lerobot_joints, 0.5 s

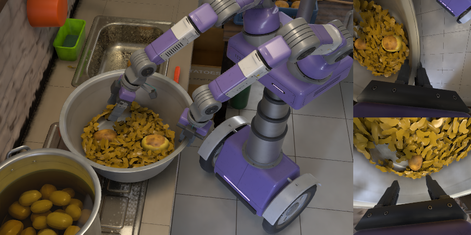R joints -29 72 -54 71 29 27 21, 675 -193 974, 45 -22 -87, 52 85 5, 70. L joints -5 52 1 84 -14 39 41, 561 65 976, 11 -23 -97, -42 87 -25, 19. Torso joints 310. Camera 1202 763 2184, -42 -50 -76, -78 63 2
{"right_j1.pos": -29.3, "right_j2.pos": 72.0, "right_j3.pos": -54.3, "right_j4.pos": 71.1, "right_j5.pos": 28.6, "right_j6.pos": 27.2, "right_j7.pos": 20.9, "right_grip.pos": 74, "left_j1.pos": -5.4, "left_j2.pos": 51.9, "left_j3.pos": 1.4, "left_j4.pos": 83.7, "left_j5.pos": -13.6, "left_j6.pos": 39.4, "left_j7.pos": 41.2, "left_grip.pos": 20, "t1.pos": 310.2}

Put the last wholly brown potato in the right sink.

{"right_j1.pos": -26.1, "right_j2.pos": 79.5, "right_j3.pos": -55.2, "right_j4.pos": 61.8, "right_j5.pos": 29.4, "right_j6.pos": 29.2, "right_j7.pos": 26.6, "right_grip.pos": 74, "left_j1.pos": -6.0, "left_j2.pos": 52.1, "left_j3.pos": 0.8, "left_j4.pos": 83.1, "left_j5.pos": -13.6, "left_j6.pos": 40.3, "left_j7.pos": 42.4, "left_grip.pos": 0, "t1.pos": 310.4}
